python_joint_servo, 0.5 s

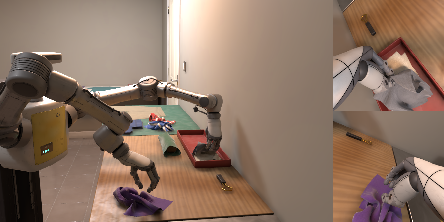R joints 122 53 -122 113 -119 38 -77, 610 -104 73, 8 14 -99, 99 6 9, 22, tips 15 31 134, 25 69 135, 7 70 135, -12 70 131. L joints 96 53 -101 56 122 -74 -48, 750 398 75, -20 41 -89, -39 80 46, 0, tips 17 -39 134, 26 -51 135, 8 -53 136, -11 -52 132. Torso joints 557. Base. Camera 997 -1060 571, -30 93 -21, 95 31 1
right.servo_j([2.134, 0.926, -2.137, 1.973, -2.071, 0.668, -1.350])
right.gripper.move(0.022)
right.move_thumb(0.015, 0.031, 0.134)
right.move_index(0.025, 0.069, 0.135)
right.move_middle(0.007, 0.070, 0.135)
right.move_ring(-0.012, 0.070, 0.131)
left.servo_j([1.677, 0.932, -1.760, 0.980, 2.125, -1.296, -0.842])
left.gripper.move(0.000)
left.move_thumb(0.017, -0.039, 0.134)
left.move_index(0.026, -0.051, 0.135)
left.move_middle(0.008, -0.053, 0.136)
left.move_ring(-0.011, -0.052, 0.132)
torso.move(0.557)
base.move(0.000, 0.000, 0.000)

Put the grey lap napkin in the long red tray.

right.move_thumb(0.016, 0.031, 0.134)
right.move_ring(-0.012, 0.070, 0.132)
left.servo_j([1.666, 0.906, -1.752, 0.960, 2.119, -1.291, -0.836])
left.move_thumb(0.021, -0.070, 0.120)
left.move_index(0.019, -0.035, 0.127)
left.move_middle(0.006, -0.043, 0.130)
